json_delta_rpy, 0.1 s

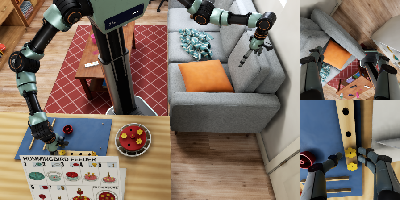R 314 -604 51, 0 0 -100, 72 -69 0, 38, tips 0 -28 145, 12 28 147, -12 28 147. L 599 488 274, 0 0 -100, 0 -100 0, 126, tips 0 75 145, 12 -74 147, -12 -74 147. Base. Camera 981 -487 1111, -48 35 -80, 61 79 -3

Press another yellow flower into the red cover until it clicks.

{"right": {"position": {"x": 0.6, "y": -0.4, "z": -3.6}}}
